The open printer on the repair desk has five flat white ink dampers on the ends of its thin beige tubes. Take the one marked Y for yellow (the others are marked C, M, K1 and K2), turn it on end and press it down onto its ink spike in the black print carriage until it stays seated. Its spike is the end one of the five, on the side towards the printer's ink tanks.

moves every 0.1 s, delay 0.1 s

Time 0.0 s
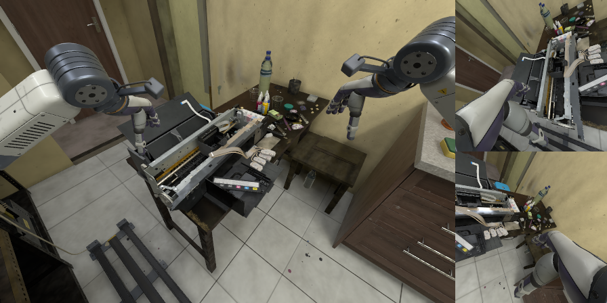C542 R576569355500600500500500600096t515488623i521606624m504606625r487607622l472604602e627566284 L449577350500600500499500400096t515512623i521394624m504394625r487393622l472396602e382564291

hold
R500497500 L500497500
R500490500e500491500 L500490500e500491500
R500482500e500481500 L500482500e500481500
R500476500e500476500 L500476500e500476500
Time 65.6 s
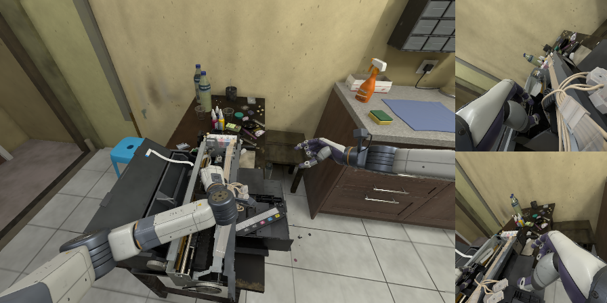C542 R564613368418557507509501600050t515503624i515591626m506544574r490540566l479539559e630542278 L485639362462582543497545411011t515472624i515435626m506457574r490460566l478461560e423616290

hold
hold
hold
Le497491509
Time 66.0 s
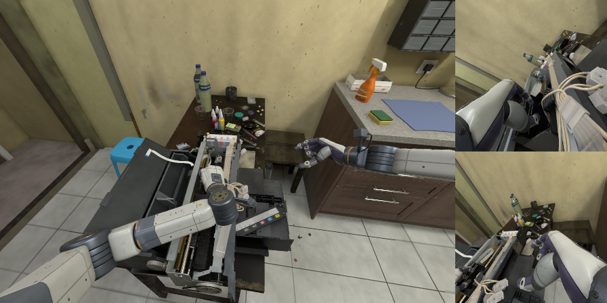C542 R564613368418557507509501600050t515503624i515591626m506544574r490540566l479539559e630542278 L485639362462582543497545411011t515472624i515435626m506457574r490460566l478461560e424616290

Le493479519
L500499500e492470526
Le494466527
L500500500e497466526
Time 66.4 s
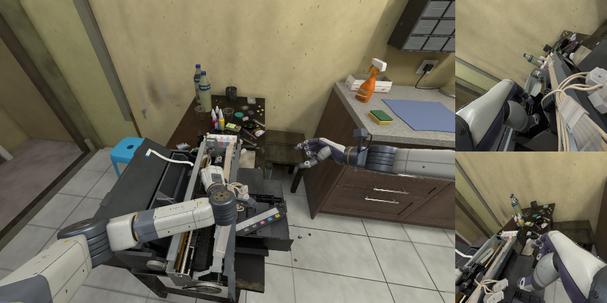C542 R564613368418557507509501600050t515503624i515591626m506544574r490540566l479539559e630542278 L485639362462582543497545411011t515472624i515435626m506457574r490460566l478461560e421609296

Le499465525
Le502465523
Le505463522
Le508463521
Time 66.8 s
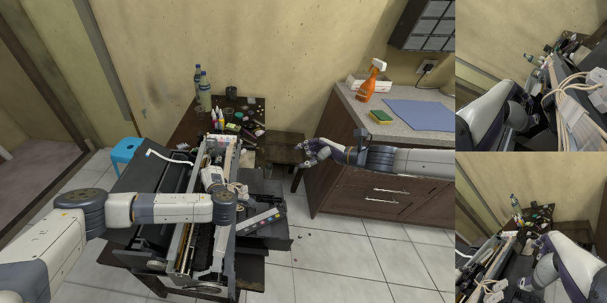C542 R564613368418557507509501600050t515503624i515591626m506544574r490540566l479539559e630542278 L485639362462582543497546411011t515472624i515435626m506457574r490460566l478461560e421592308

Le508468517
hold
hold
hold
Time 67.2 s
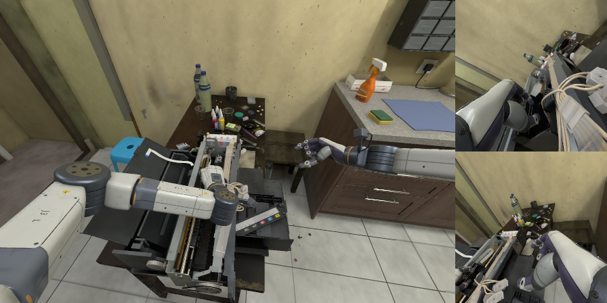C542 R564613368418557507509501600050t515503624i515591626m506544574r490540566l479539559e630542278 L485639362462582543497545411011t515472624i515435626m506457574r490460566l478461560e423583313

R496499499501500498500 L500497499
R492499498501499496500t500504500i500496500 L500493498
R486498497502499493500t500508500i501493500m500500499 L499486496
R480497496503499489500t500504500i500497500m501500500 L499481494e496490502
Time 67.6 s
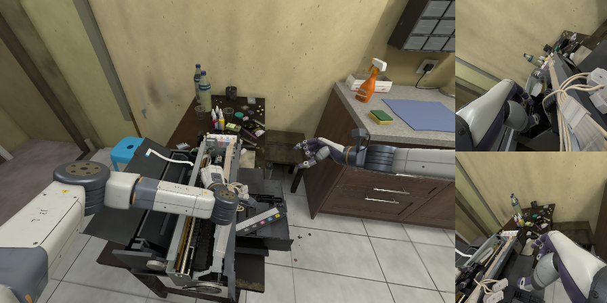C542 R563613367420559507508500600049t515503624i515590626m506544574r490540566l479539559e630541278 L485638361462582543497545411011t515472624i515435626m506457574r490460566l478461560e423583313

R473496494504499486500t500504500i500496500m500500501 L496476492499501499500e491485502
R468495493505498484500t500507500i500492500m500500499r500500499l500500499 L493472491498503498500t500499500i500501500e484482500
R467496493505498483500t500503500i500496500m499500500r500500501l500499500e497507507 L487470489496505497500t501495499i501506499m500500499r500500499l501499499e472480496
R467495493505497483500t500503500i500496500e496511509 L481469488495508496500t500497500i500503500m500499500r499500500l501500500e463476491
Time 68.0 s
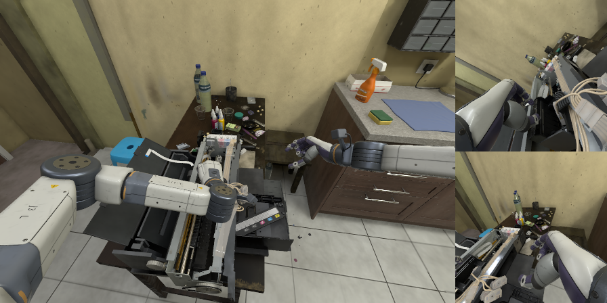C542 R553612365431572509506493600038t515510625i515583626m506544574r490540566l479539559e629541279 L483629358464583543496544410010t515472624i515435626m506457574r490460566l478461560e419578313

R467496493505498483500t500503500i500496500m500500501r500500501l500500501e493513513 L475470486493510495500t501494499i501506499m500500499r500500499l500500499
R467496493505498483500t500508500i500495500e490507517 L471470486491512494500t500498500i500501500m500500501r500501500l500500501
R466497492505498484500t500504500i500495500e483500523 L468472486490513493500t500495499i501506498m500501500r500500499l500500499
R464498492505498484500t500504500i500494500e475494529 L465473488490513492500t500499501i500501501m500500501r500500501l500500501
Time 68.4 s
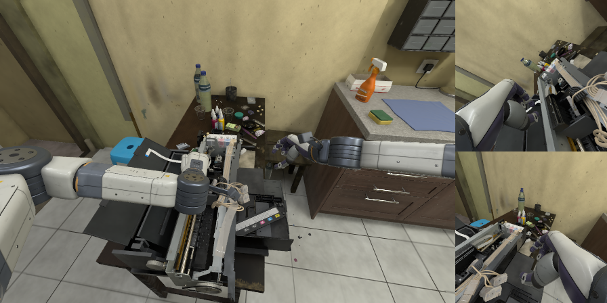C542 R539611362453587514499484599028t515517625i515577626m506544574r490540566l478539560e624545287 L473616352477590538485535408002t516466624i516441625m506457574r490460566l479461559e395565303

R461502492505498483500t500504500i500494500e469492533 L463477489490513492500t500495498i501506498m500500499r500500499l500500499
R458504492506498483500t500510500i500494500e461492537 L461479492491513492500t500499501i500500501m500499500r500500501l500500501
R455507491505498483500t500504500i500494500 L459482494491514492500t500496499i500504499r500500499l501500500
R453508490505498483500t500509500i500494500 L459483495491514493500t500490497i501509497m500500497r500499498l501499498
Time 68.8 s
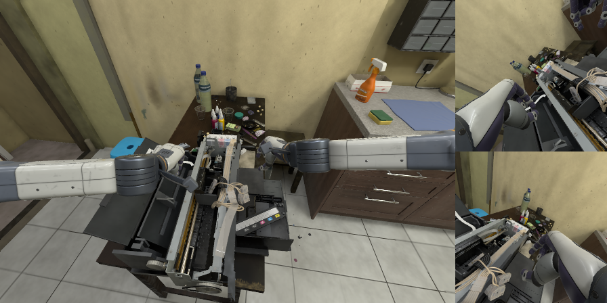C542 R524612359473594520492477597018t515524625i515570626m506544574r490540566l478539560e610541301 L459607347493596528471525408000t516463623i517444624m506456574r490460566l478461559e374556281

R452511489505498483500t500504500i500494500 L462485495491512493500t499498501i500502501m500500501r500500501l501500500
R453511490505498483500t500505500i500494500 L467487497493510494500r500500501
R456512492505498484500t500505500i500494500 L476490498495507495500t500500501i500500501m500500502
R459514494505498484500t500505500 L485494499497505497500t500496500i500503500
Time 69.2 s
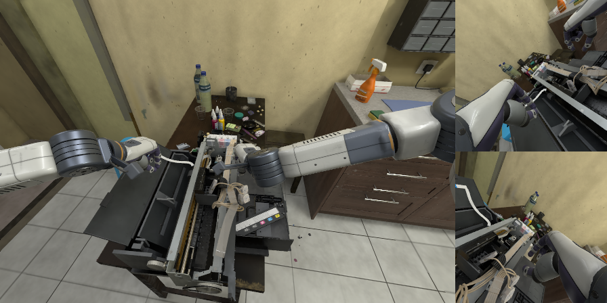C542 R506616355495596526484474595009t515529625i515563626m506544574r490540566l478539560e585541315 L445601345505598518458518411000t515461624i516446626m506456574r490460566l479461559e365553264

R464518496504498486500t500504499i501495499 L493497499t501488496i502512496m500500499r500500499l500500499
R469520497504498487500t500509497i501490497m500500497r500500497l501500498 Lt503477490i505523489m500500497r500500497l500500497
R475521500504499489500t500501500i500499500m500500499r500500499l501500500 L500500500499500500500t503473487i505527486
R481521502503499491500i499503501m500500501 Lt502482493i503518492m500500497r500500497l501500497
